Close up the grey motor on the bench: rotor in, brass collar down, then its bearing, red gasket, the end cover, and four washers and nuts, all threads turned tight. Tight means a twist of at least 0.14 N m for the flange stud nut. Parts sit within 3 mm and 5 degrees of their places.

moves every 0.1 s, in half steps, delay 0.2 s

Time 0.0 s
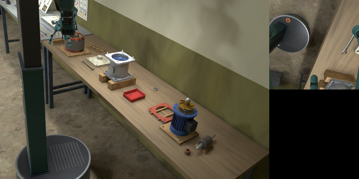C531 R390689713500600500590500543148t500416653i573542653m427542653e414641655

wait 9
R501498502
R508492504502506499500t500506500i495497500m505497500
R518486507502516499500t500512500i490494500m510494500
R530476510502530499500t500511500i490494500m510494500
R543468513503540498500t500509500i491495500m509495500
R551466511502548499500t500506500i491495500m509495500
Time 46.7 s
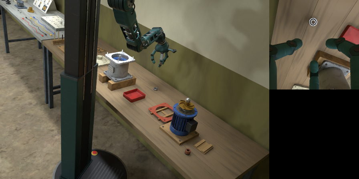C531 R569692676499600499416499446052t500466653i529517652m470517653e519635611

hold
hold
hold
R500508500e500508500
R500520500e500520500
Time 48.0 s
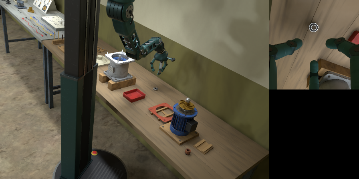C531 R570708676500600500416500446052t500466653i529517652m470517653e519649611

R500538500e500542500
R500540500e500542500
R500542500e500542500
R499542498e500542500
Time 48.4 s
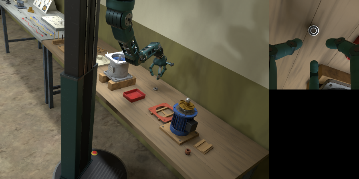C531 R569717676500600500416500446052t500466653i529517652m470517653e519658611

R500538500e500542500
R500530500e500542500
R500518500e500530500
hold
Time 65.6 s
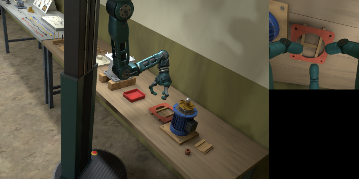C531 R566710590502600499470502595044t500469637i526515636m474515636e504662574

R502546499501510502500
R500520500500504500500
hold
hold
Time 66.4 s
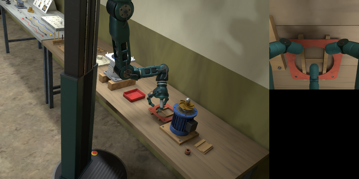C531 R566729589500600500487500599044t500469637i526515636m474515636e506662575

R500548500
R500540500
R500528500
R500520500
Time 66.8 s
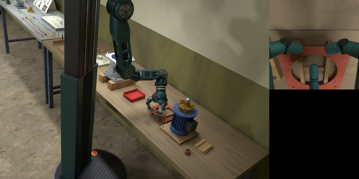C531 R566738590500600500487500599044t500469637i526515636m474515636e508661576

R500510500
hold
hold
hold
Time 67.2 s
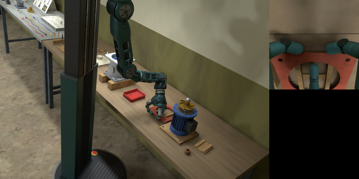C531 R566743590500600500487500599044t500469637i526515636m474515636e510661577

Rt500506500i496498500m504498500
hold
Rt500505500i496498500m504498500
Rt500504500i496498500m504498500
Ri496498500m504498500
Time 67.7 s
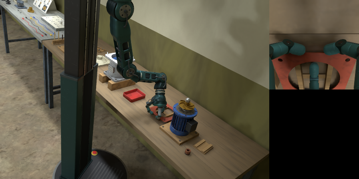C531 R566743590500600500487500599036t500474637i523513636m477513636e510661577

Rt500503500i496498500m504498500
Rt500503500i496498500m504498500
Rt500504500i496498500m504498500
Rt500504500i496497500m500500499
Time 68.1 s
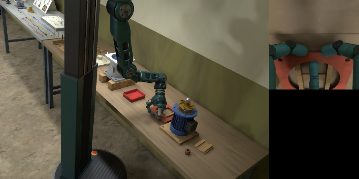C531 R566743590500600500487500599029t500478637i520511636m481511636e509661577

Rt500504500i495497500m499500500
Rt500505499i495497499
Rt500504499i495497499
Rt500505499i495497499
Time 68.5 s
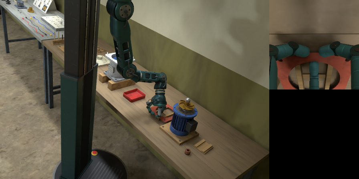C531 R566743590500600500487500599022t500482637i516509637m480511637e509661577

Ri495497499
Rt500505499i495497499
Rt500505499i495497499
Rt500505499i495497499m501499499
R500502500t500505499i494497499
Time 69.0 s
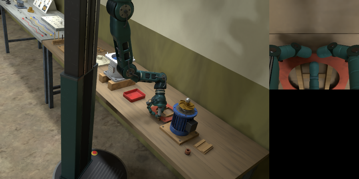C531 R566742590500600500487500599018t500486637i512507638m479512637e509661577

Rt500506499i494497499
Rt500506499i494497499m502499499
Rt500501499i498499499
Rt500502497i496498496m505497497
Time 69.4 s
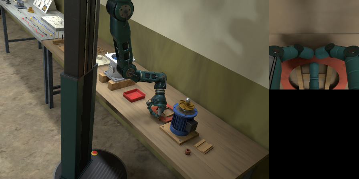C531 R566742589500600500487500599013t500491638i508505638m477513638e509661577

Rt500503496i495497495m507496496
hold
Rt500502498i496498497m506496498
Rm505497498
R500498500
R500494500
R500488500
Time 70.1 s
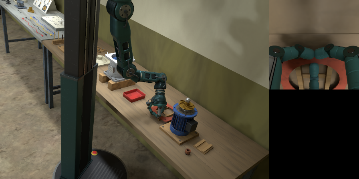C531 R566743590500600500487500599013t500491637i508504637m477513637e509661577

R500484500
R500478500
R499470498
R500466500
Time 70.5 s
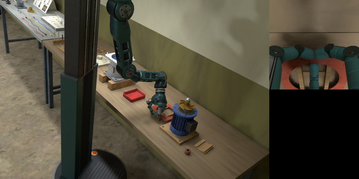C531 R566740590500600500487500599013t500492636i508504637m477513637e509661577

R500470500
R500480500
Rm506496497
R500498500
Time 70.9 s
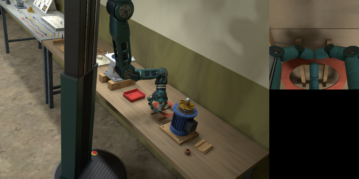C531 R566734589500600500487500599013t500492636i507504637m477513638e507662576

Rt500503498i495497496m507496496
hold
R501496502
R502488503500498500500
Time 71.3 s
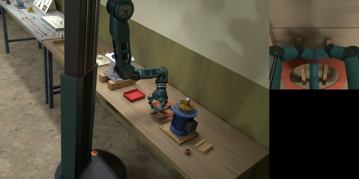C531 R566733589500600500487500599013t500492636i507504637m477513638e507662575

R506476508501494502500
R511464517503488500500
R519450528503480500500
R528438536503474500500
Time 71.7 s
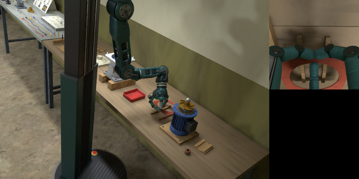C531 R566730590500600500485500599013t500492636i507504637m477513638e507662576

R539428541504470502500
R546422540504466502500
R551418537503466500500
R553416530503468500500
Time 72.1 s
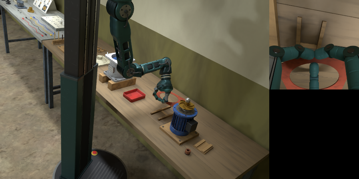C531 R571719596499600502470498595013t500492636i507504637m477513638e511661579

R555414519503470500500
R557412509502474499500
R559412498502476499500
R557414489499478498500
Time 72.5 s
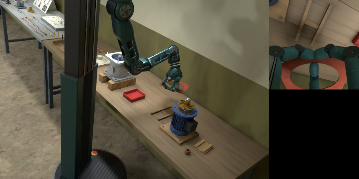C531 R583699604497600504445495583012t500492636i507504637m477513638e520657584

R553416484498480497500
R548418483498480497500
R539426482498482497500
R528438484498486497500
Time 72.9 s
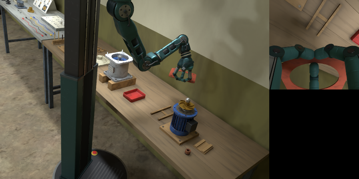C531 R594682603498600503433496574012t500492636i507504637m477513638e532651587

R516456488498490497500
R510472493499492498500
R506484498
R504492499499498498500
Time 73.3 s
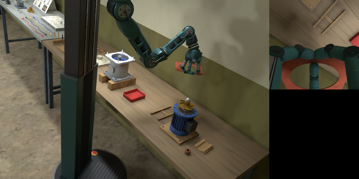C531 R602666599500600501424499565012t500492636i507504637m477513638e539646588

hold
R500500500500500500500
hold
B500500496
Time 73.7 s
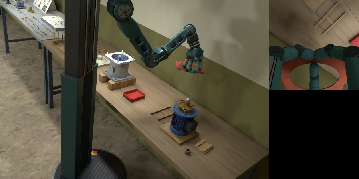C531 R603664599500600500422500563012t500492636i507504637m477513638e540645588

B500500486
R499500498 B500500471
B500500456
R499500496t500501499i497498498m506497497 B500500444
B500500436
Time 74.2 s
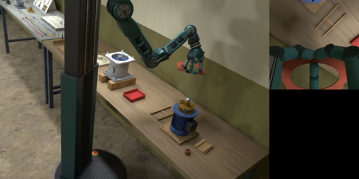C531 R604664594500600500425500566012t500492636i507504637m477513638e541645586

R500500497 B500500430
B500500428
B500500429
B500500433
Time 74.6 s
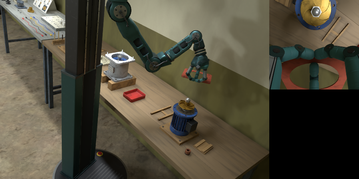C531 R605664568500600500439500579013t500492636i507504637m477513638e542645573

B500500440
B500500451
B500500464
B500500478
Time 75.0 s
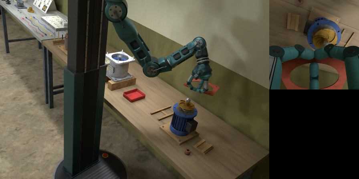C531 R602664542500600500456500590013t500492636i507504637m477513638e540645559

R500500503
R501500504 B496500500
B490500501
B484500500
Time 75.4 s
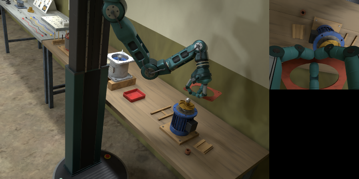C531 R599664532500600500463500593013t500492636i507504637m477513638e539645554

B479500500
B473500499
B467500499
B462500499
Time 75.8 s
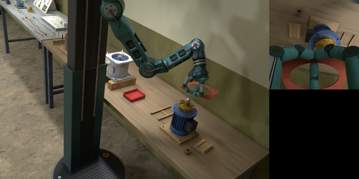C531 R595665537500600500463500593013t500492636i507504637m477513638e535645559

B457500498
B452500498
B447500498
B444500498
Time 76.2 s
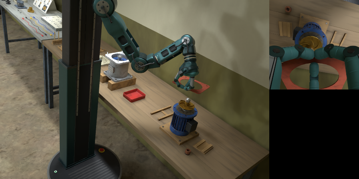C531 R585665549500600500463500593013t500492636i507504637m477513638e524645571

B440500497
B437500497
B433500497
B431500498
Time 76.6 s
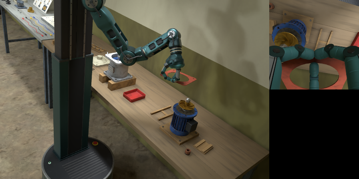C531 R568665567500600500464500593013t500492636i507504637m477513638e508645589

B429500498
B428500497
B427500497
B427500497
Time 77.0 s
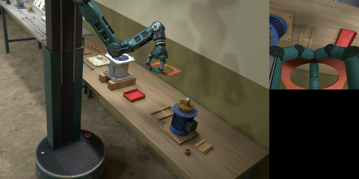C531 R549665589500600500464500593013t500492636i507504637m477513638e489645612

B427500497
B427500497
B427500497
B429500497
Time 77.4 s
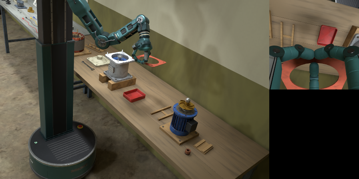C531 R528665613500600500465500594013t500492636i507504637m477513638e469645636

B431501497
B434500498
B437500499
B440500499
